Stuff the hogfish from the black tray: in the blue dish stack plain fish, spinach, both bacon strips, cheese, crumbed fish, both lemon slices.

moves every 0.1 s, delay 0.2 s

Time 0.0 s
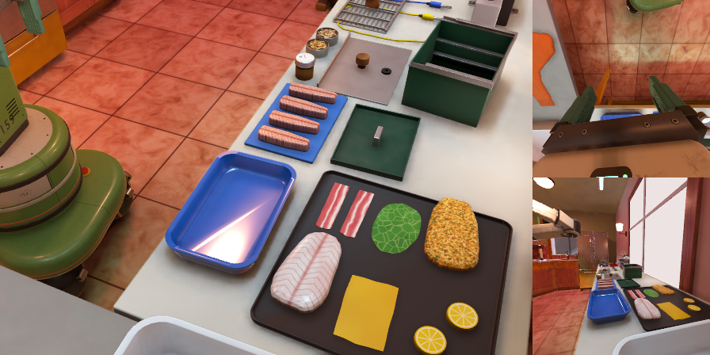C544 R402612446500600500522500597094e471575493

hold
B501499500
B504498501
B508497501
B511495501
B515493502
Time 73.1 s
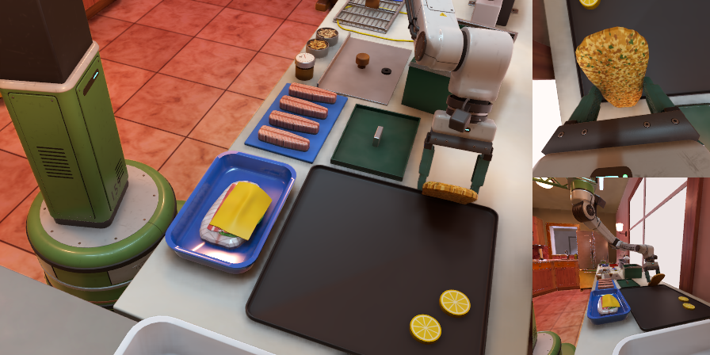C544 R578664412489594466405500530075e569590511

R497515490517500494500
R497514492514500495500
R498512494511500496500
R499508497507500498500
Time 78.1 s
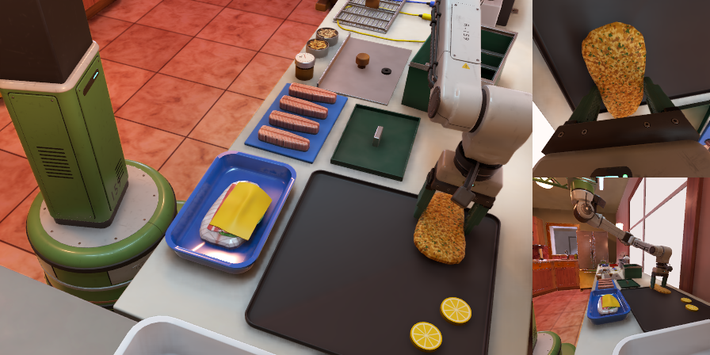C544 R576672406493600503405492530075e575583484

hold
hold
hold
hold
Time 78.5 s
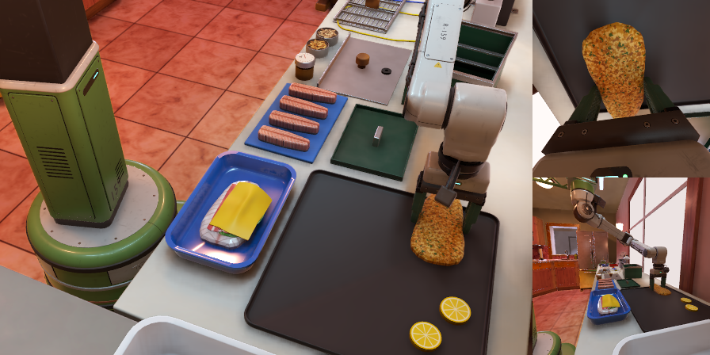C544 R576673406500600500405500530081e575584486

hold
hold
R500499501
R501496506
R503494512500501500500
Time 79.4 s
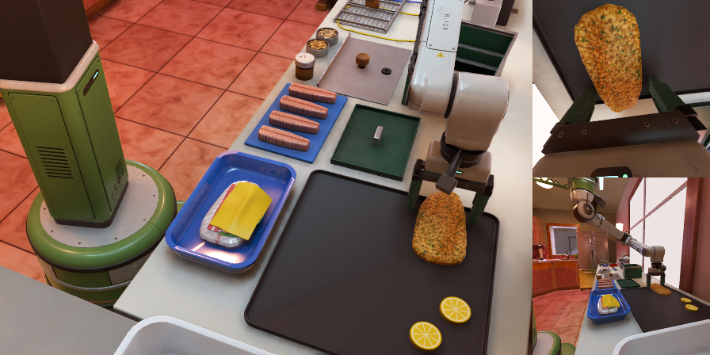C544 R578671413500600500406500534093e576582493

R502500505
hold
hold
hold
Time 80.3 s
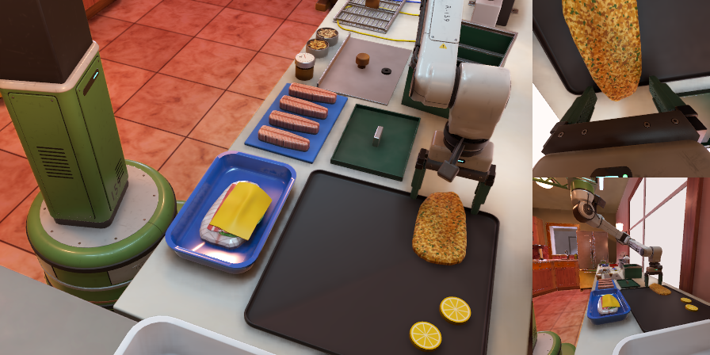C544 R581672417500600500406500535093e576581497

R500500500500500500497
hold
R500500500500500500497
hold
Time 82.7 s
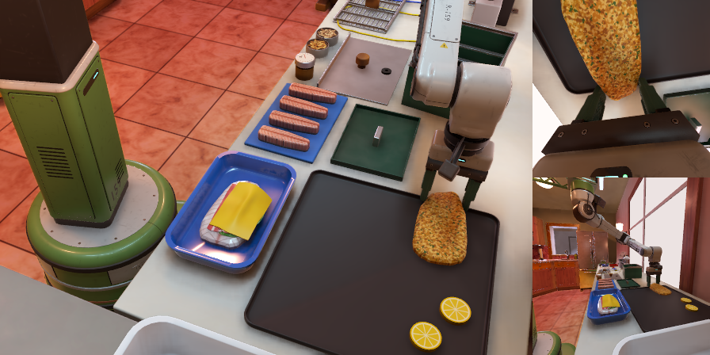C544 R581672417499600500406499535060e576581497

R500501500500500500497
R500501500501500503500
R500500500503500507500
R501498500504500509500
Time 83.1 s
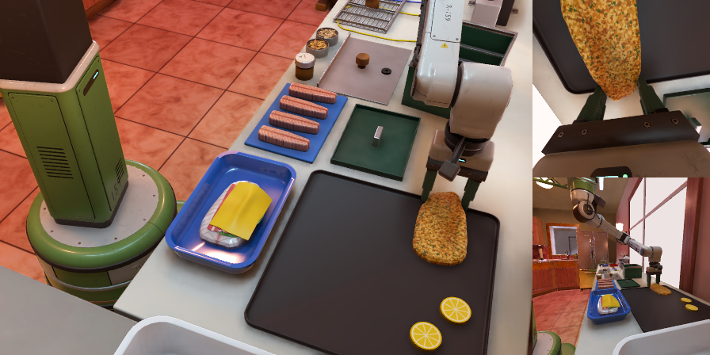C544 R581672417497600501406497535057e576581496

R500498500504500510497
R500497500504500511500
R500497500504500511497
R501497500504500510500
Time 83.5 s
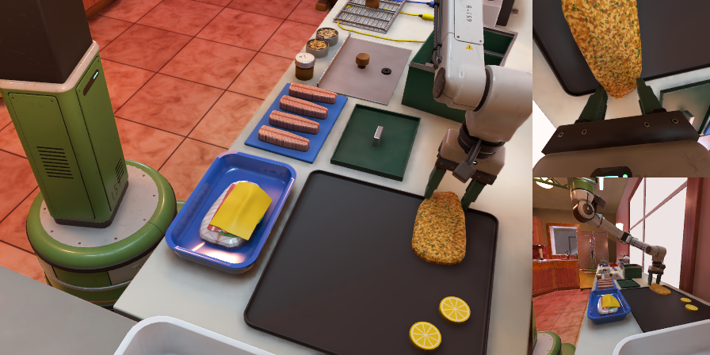C544 R581670417483598507408481534053e577579491

R500497499503500508500
R500498499502500505500
hold
R500500500
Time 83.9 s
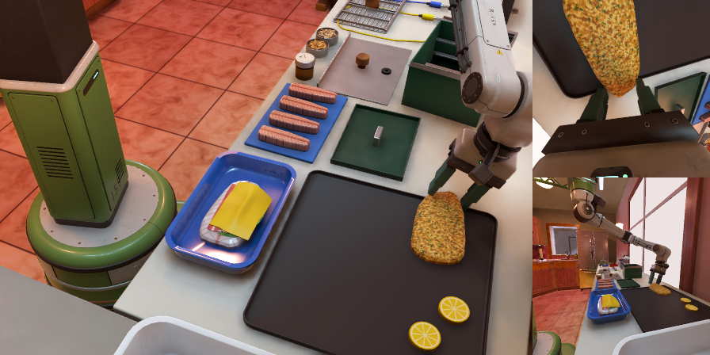C544 R581669417471595511411469533050e577579487

R500499500500500500520
R500498500498500495500
R500496500496501490500
R500496500495501487500
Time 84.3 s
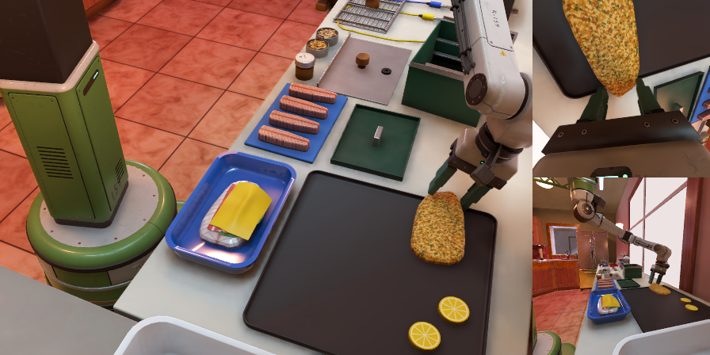C544 R581669417473596510410472533050e577579488

R500498499494500486540
R500500499496500490500
R500500500
R500500500500500499500
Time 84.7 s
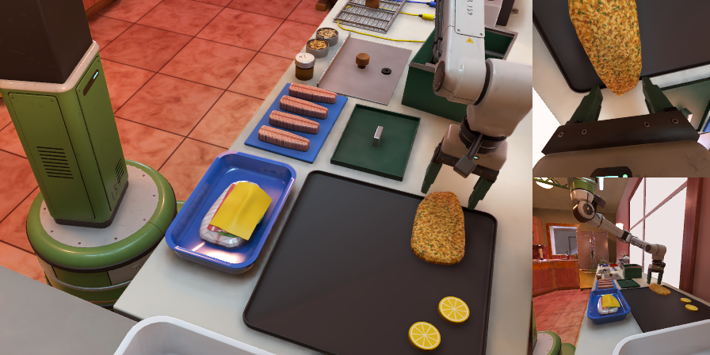C544 R581668417491600503407490535080e577577494

hold
hold
hold
R496502494498500496500
R492505488497500492500
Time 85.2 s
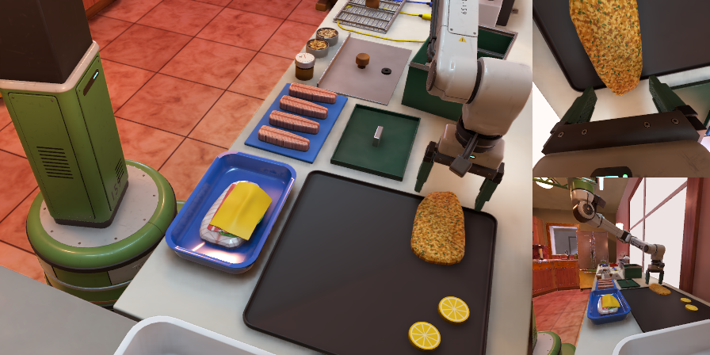C544 R581668417492600503407491535093e577577494

R492507488498500494500
R496508493499500497500
R498509497
R499509499
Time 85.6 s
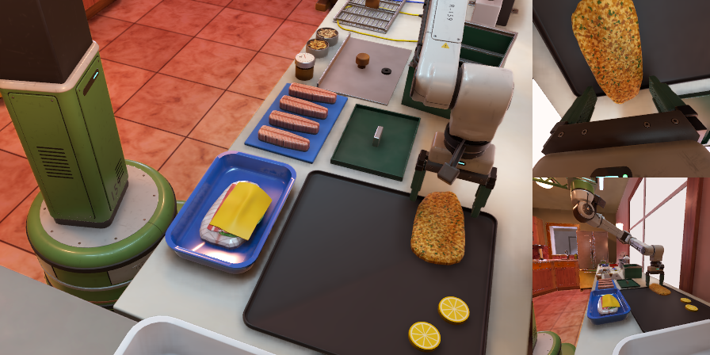C544 R579670413500600500407500536093e576580492

R500506500
hold
hold
R500500500500500500497
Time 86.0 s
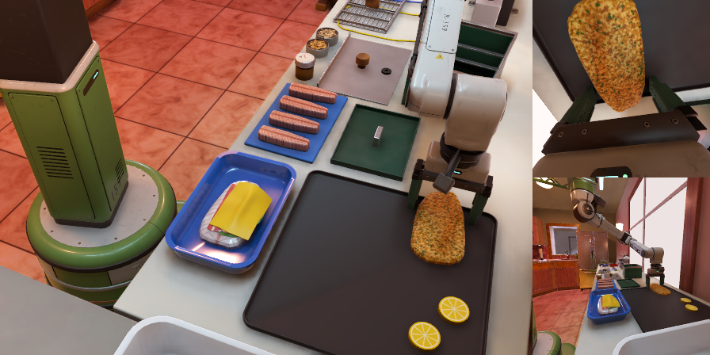C544 R579674412500600500407500535093e576581491

hold
hold
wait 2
R500499500500500500497
hold
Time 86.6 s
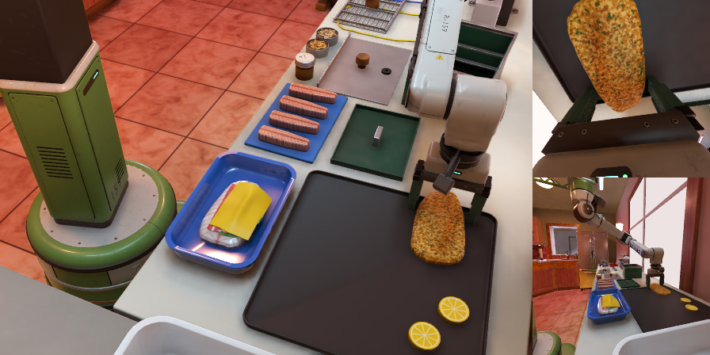C544 R579674412500600500407500535090e576581491

R500499500500500500497
hold
R499500500500500500497
hold
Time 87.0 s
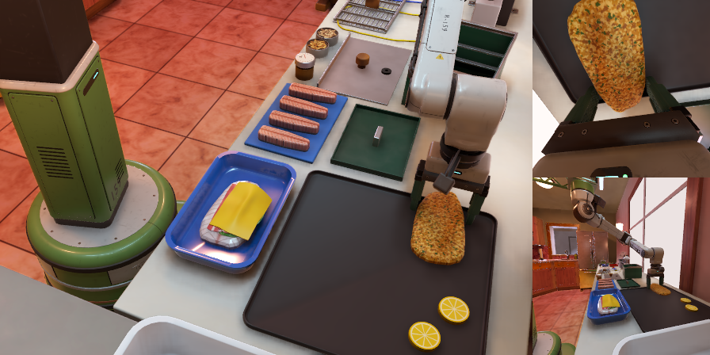C544 R579674412500600500407500535084e576581491

R500500500500500500497
hold
R500500500500500500497
hold
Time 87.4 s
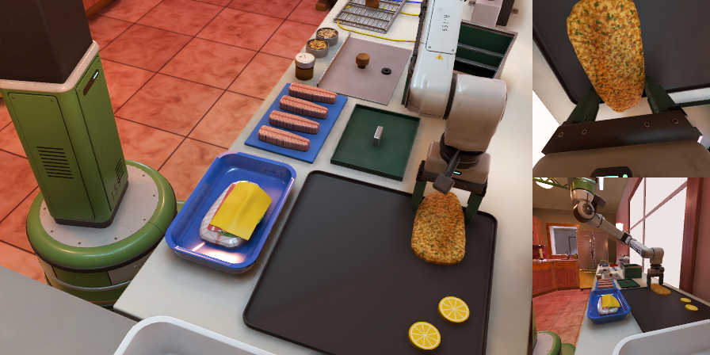C544 R579674412500600500406500535076e576581491

R500499500500500500497
hold
R500500500500500500497
hold
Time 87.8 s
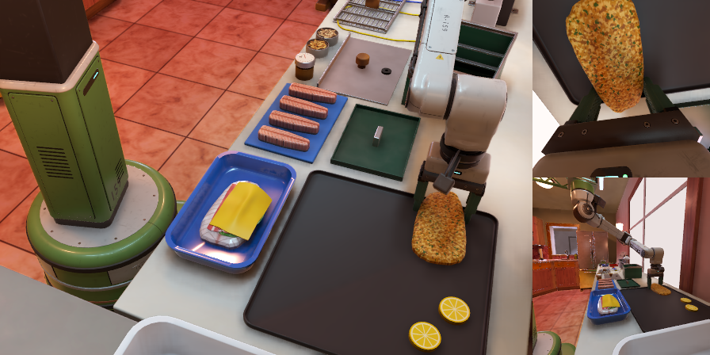C544 R579674412500600500406500535073e576581491

R499499500500500500497
hold
R500500500500500500497
hold
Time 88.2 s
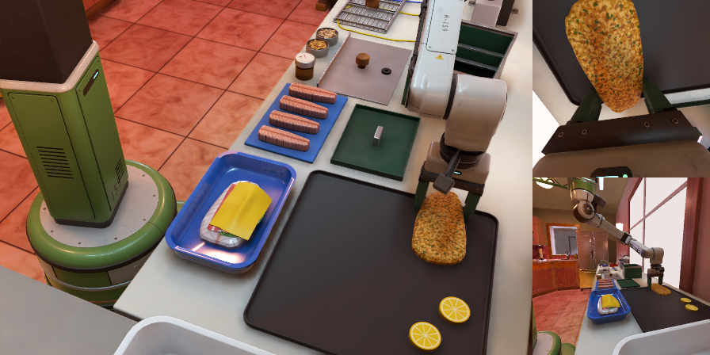C544 R578674412500600500406500535070e576581491

R500499500500500500497
R500499500500500501500
R500500500501500505500
R500500500503500508500
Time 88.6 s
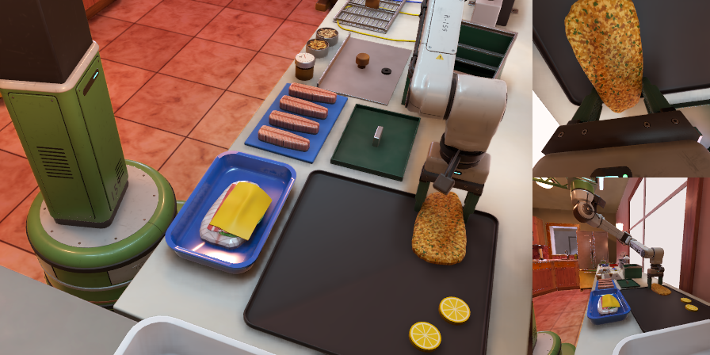C544 R579674412499600500406499535068e576581491

R500499500504500508500
R500499500504500509500
R500499501504500510500
R499499501503500510500
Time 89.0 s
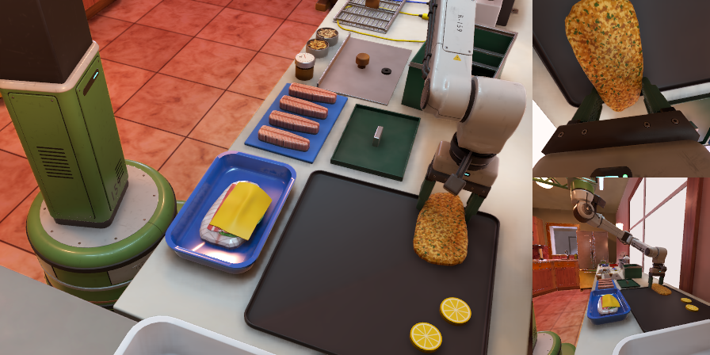C544 R579673412489599505407488535068e576580488

R499499501503500509497
R499500501504500508500
R499500501504500508500
R498500501503500508500
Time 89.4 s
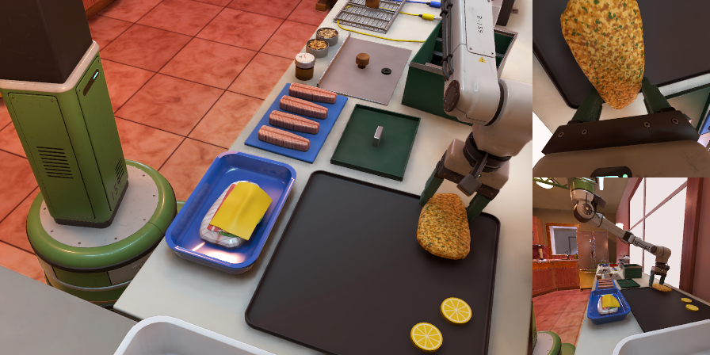C544 R579671412478597509409476535068e576579484

R498500501503499508500
R498501501502499506500
R499501500501500504497
R498502500501500502500
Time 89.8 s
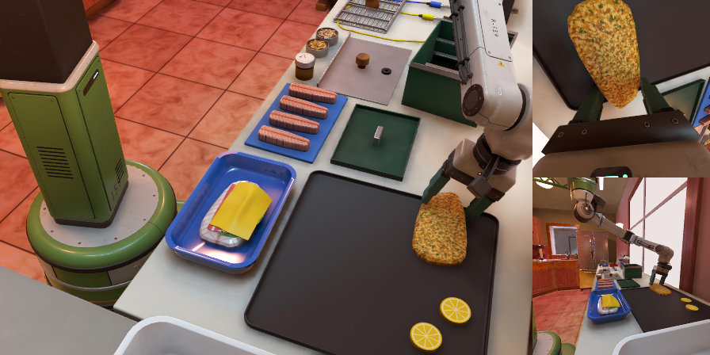C544 R579671412470595511412468534065e576580481

R499502500501500501497
R499502501
R499502501500500500497
hold
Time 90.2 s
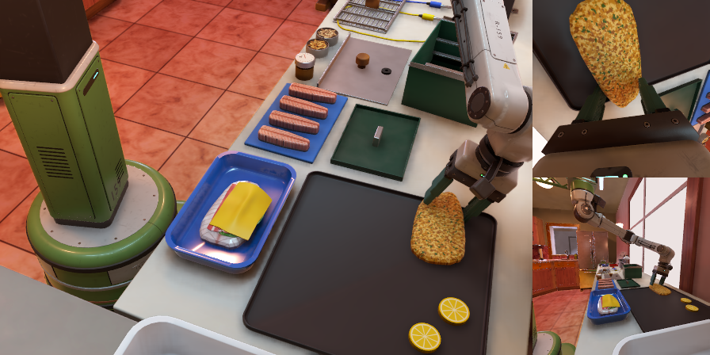C544 R579671412468594512412466534059e576580480

R499501501500500501497
hold
hold
R500500500500500500500
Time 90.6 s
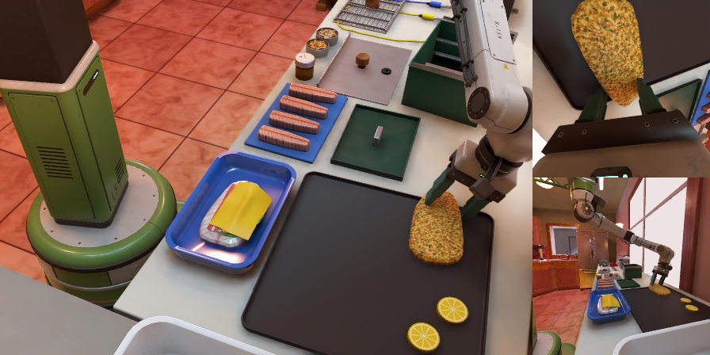C544 R579671412468594512412466534053e576580480

R500499500499500497517
R500497500497499491500
R500495499496498487500
R500497498495499486500
R499499497495500487531
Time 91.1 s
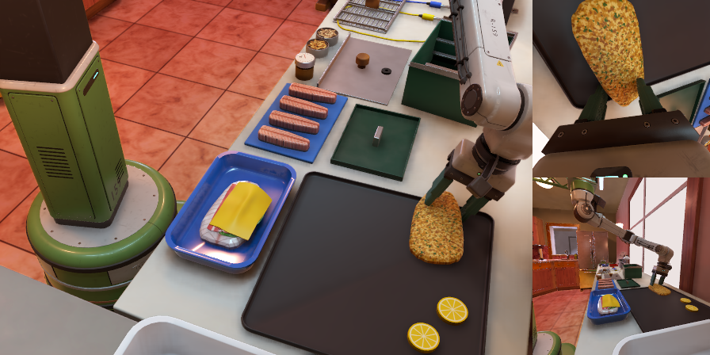C544 R579670412476597509409475533058e577578485

R499499498
hold
hold
R499501500499500498500
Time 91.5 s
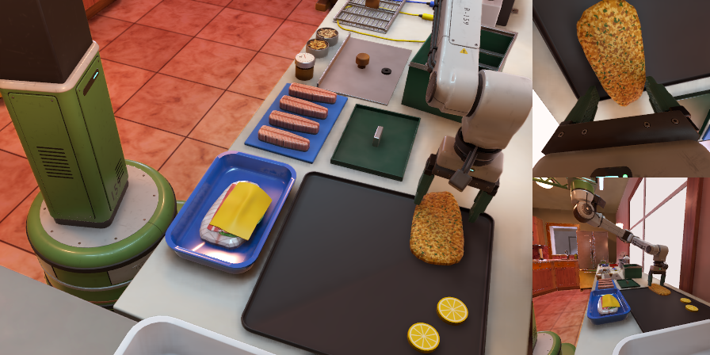C544 R579669411490599504407490534092e577577488

R496503500498500493500
R495505500497500491500
R496507500498500494500
R499508500
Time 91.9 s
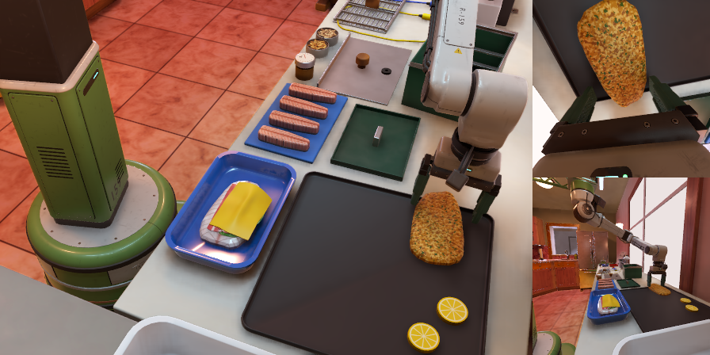C544 R578670411497600502406496534094e577578489

R500507500
R500504500
hold
hold
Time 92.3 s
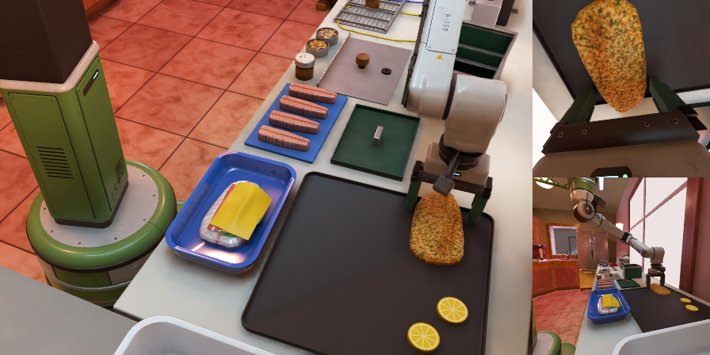C544 R578673411500600500406500534094e576580489

R500500500500500500497
hold
hold
hold
R499499500500500500497
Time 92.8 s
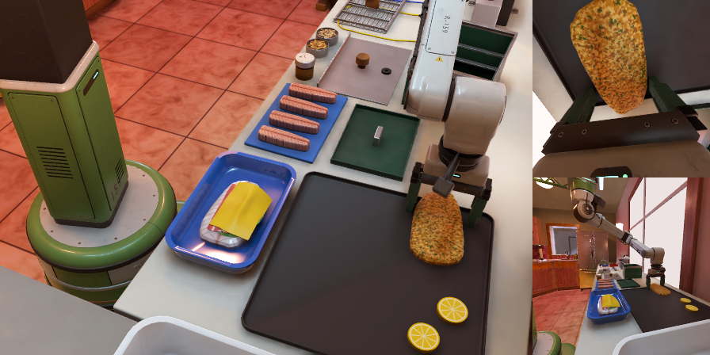C544 R578674411500600500406500534091e576580489

hold
R500500500500500500497
hold
R500500500500500500497
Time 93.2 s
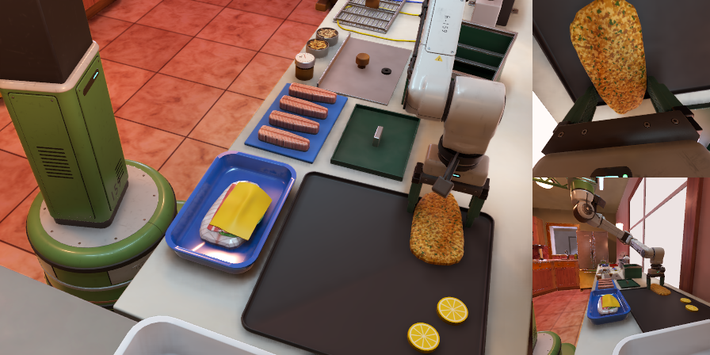C544 R578674411500600500406500534085e576580489

hold
R500499500500500500497
hold
R500500500500500500497
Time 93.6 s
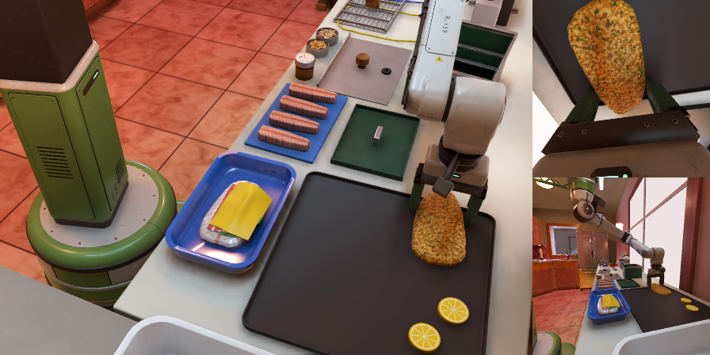C544 R578674411500600500406500534079e576580489

hold
R500500500500500500497
hold
R500499500500500500497
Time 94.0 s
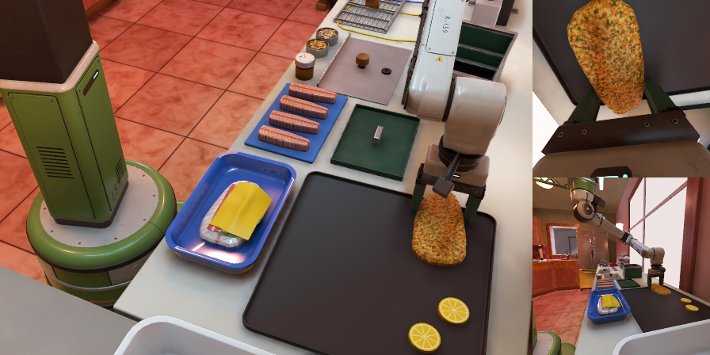C544 R578674411500600500406500534074e576580489

hold
R500499500500500500497
hold
R500500500499500498500
R500500500497500493500
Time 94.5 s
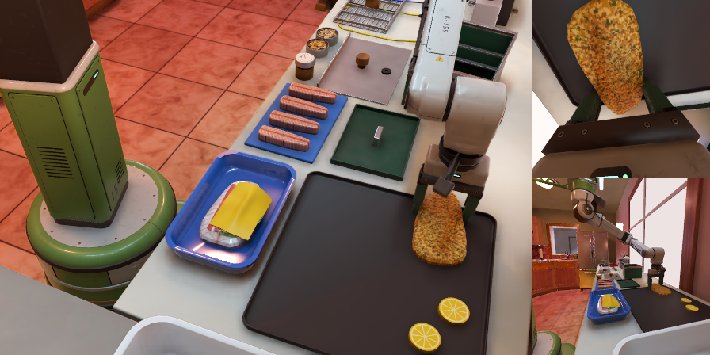C544 R578674411500600500406500534071e576580489

R499500500496501490500
R498501499497505493500
R497503498499510496500
R497504496499515498500
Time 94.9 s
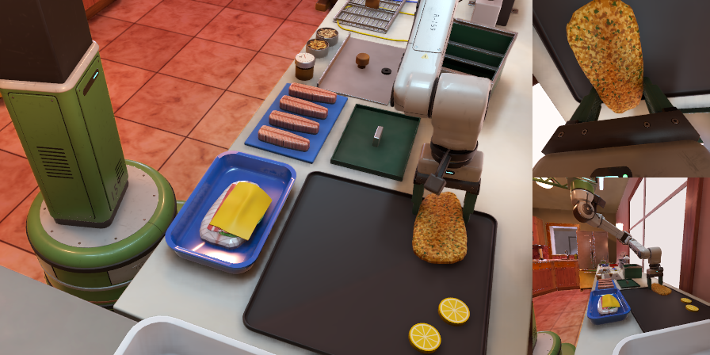C544 R577673410510599496408511538071e576580491

R497504495499518499497
R497504495500519499500
R496504495500519499500
R495504496499519499500
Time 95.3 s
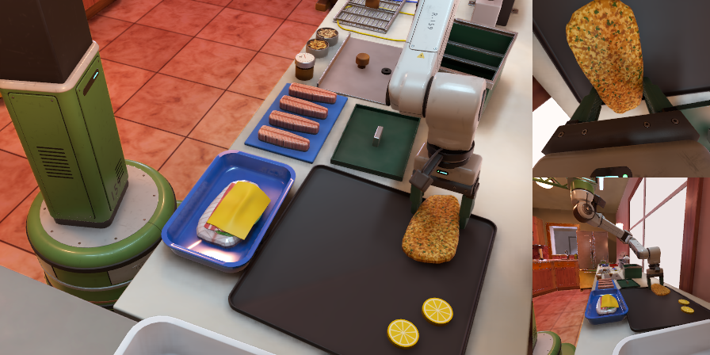C544 R576673408509599494419511557071e577577489

R495504496499520499500
R495504496499520499500
R495504496499520499500
R494504497499520499500
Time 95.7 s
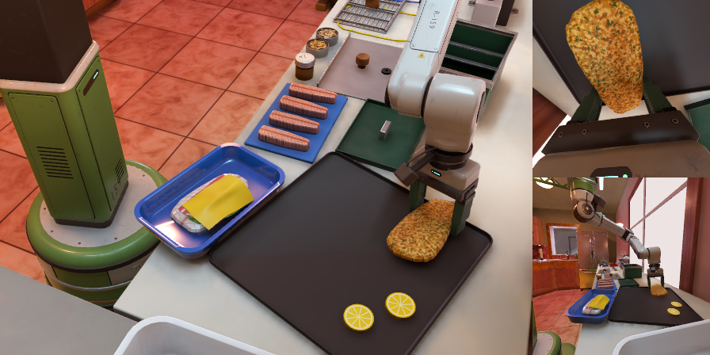C544 R574673406507599491437511577070e578574487

R494504497499519499500
R494504498499519499500
R494504498499520500500
R494504499499520500500
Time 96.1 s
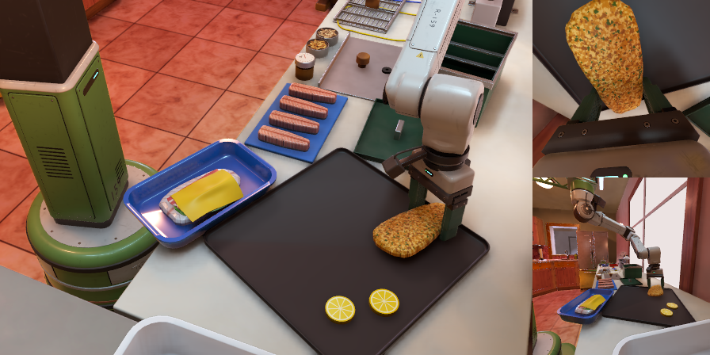C544 R572673405505599489461512591070e579570484

R494504499499520499500
R494504499499519499500
R494504499499519500500
R494504500499519500500
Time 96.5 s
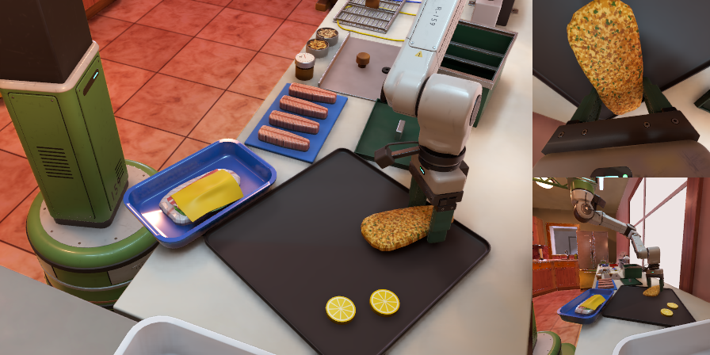C544 R569673404501599489491511599070e580566481

R495504501499518500500e500502502
R496504501499515500500e499509507
R497504501499510500500e499508507
R498504500498505500500e499506504
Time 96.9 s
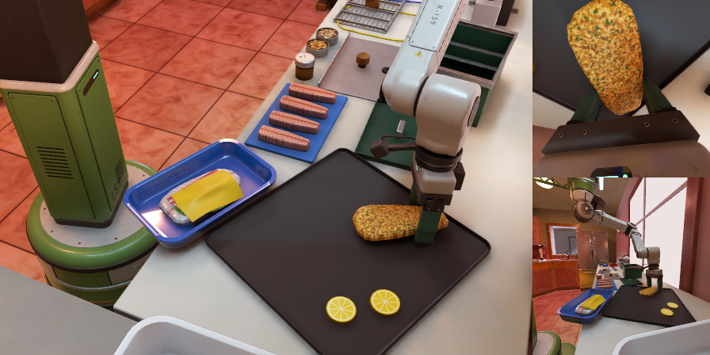C544 R567673404499599489512511599070e580566480

Re499505504
R500504500
hold
R500504500501501500494
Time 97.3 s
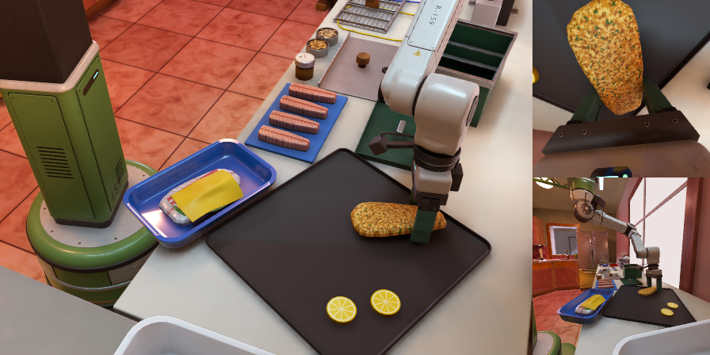C544 R567673404498599489516511598070e580566481

R500503500508501499500
R500502500510500498513
R500500499506500499500
hold
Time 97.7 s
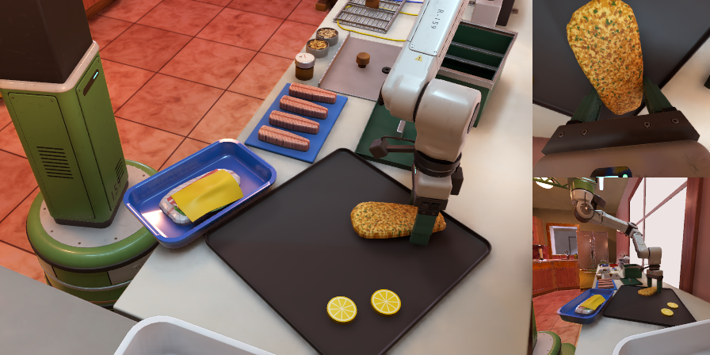C544 R567674404500600499517501599067e579565474

hold
hold
hold
R500495500500503500500
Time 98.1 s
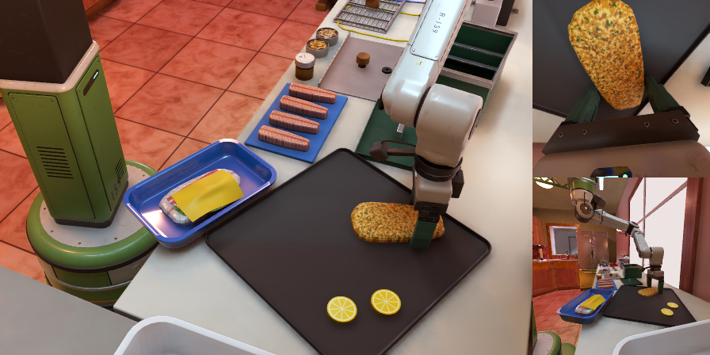C544 R567673404500600500517500599083e579564473

R499484501500509500500
R498478507500514500494
R496482519500517500500
R493490529500519500500
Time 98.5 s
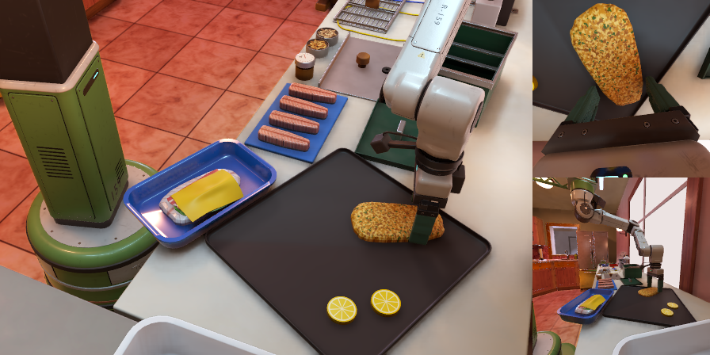C544 R566668406500600500528500596083e580559474

R492496534500519500500e504494531
R492499535500519500494e502505535
R492500536500519500500e500509538
R492502533500519500494e498510534
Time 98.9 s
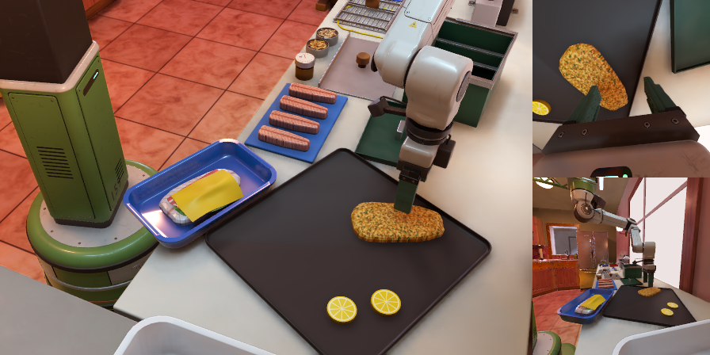C544 R563665419500600500554500584071e582556487

R493509526500517500500e498509526
R495512518501513500494e497512515
R498507508501507500500
R500502502500502500494
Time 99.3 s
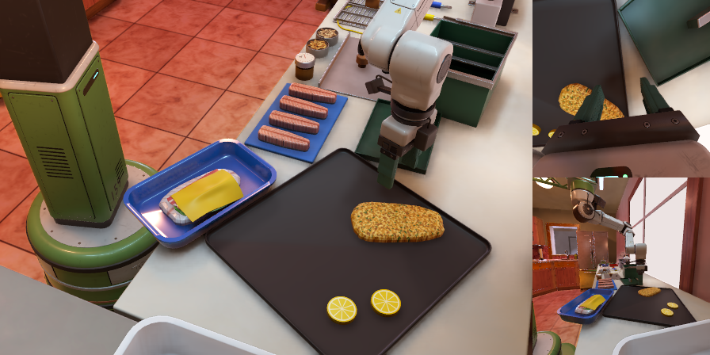C544 R560668431500600500574500568059e581561498

hold
R500499500500500500494
R500499500
R500500500500500500494
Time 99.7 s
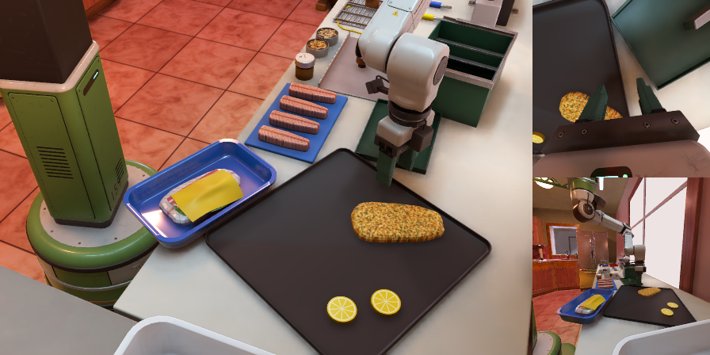C544 R560669431500600500575500566047e581561499

hold
R500500500500500500494
hold
R499499500500500500494
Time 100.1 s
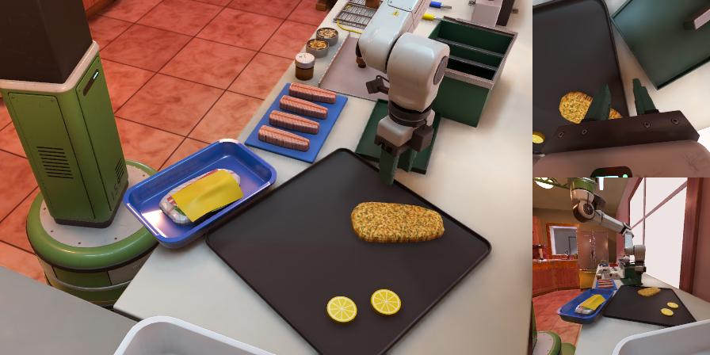C544 R560669431500600500575500566035e581561499

hold
R500500500500500500497
hold
hold
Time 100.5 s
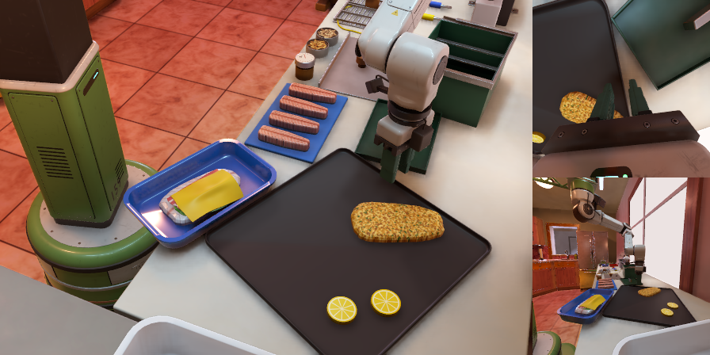C544 R560669431500600500575500566026e581561499

hold
R501506501e498511505
R502511501e495522510
R501512501e495520508
R500508500
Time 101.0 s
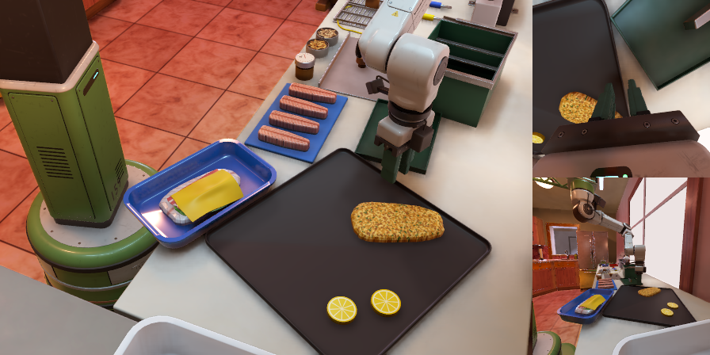C544 R561671432500600500575500566026e580566501

R500505500
R500501500
hold
R500499500500500500494
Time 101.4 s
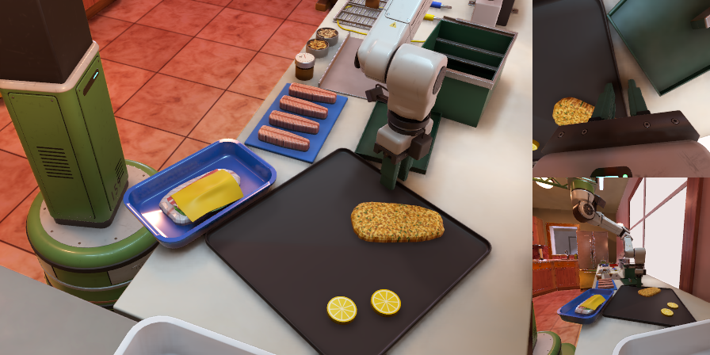C544 R561674432500600500575500566026e579568501

R500500500
hold
hold
R500500500500500500494
hold
